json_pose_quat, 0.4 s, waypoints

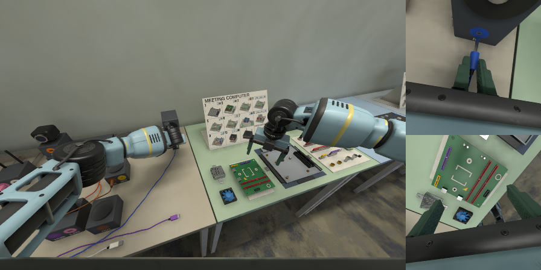R 483 -248 163, 0 0 -100, -49 -87 0, 106. L 684 165 45, 62 19 -76, 30 -95 1, 13. Base. Head 0 40. Camera 113 0 591, 76 0 -64, 0 -100 0
{"right": {"position": [0.483, -0.248, 0.163], "rotation": [0.001, -0.967, 0.254, -0.001], "gripper": 0.106}, "left": {"position": [0.684, 0.165, 0.045], "rotation": [0.048, -0.928, -0.146, -0.340], "gripper": 0.013}, "base": [0.000, 0.000, 0.000], "head": [0.001, 0.701]}

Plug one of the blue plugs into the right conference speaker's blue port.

{"right": {"rotation": [-0.001, -0.967, 0.255, -0.001]}, "left": {"position": [0.687, 0.165, 0.046], "rotation": [0.047, -0.928, -0.145, -0.341], "gripper": 0.000}, "base": [0.000, 0.001, 0.000]}
